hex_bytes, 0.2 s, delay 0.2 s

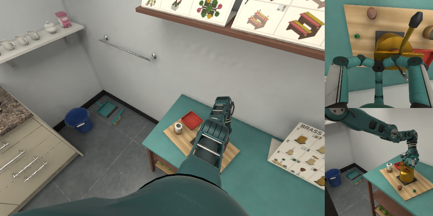R 310 749 369, 0 100 0, -22 0 98, 22, tips 0 -20 135, 16 9 135, -16 9 135. Base. Camera 918, 0 79 62, 100 0 0

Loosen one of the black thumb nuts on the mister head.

8027F98038018035DBF6B8008287DA7CB7E67BE82E7E27C8800800800
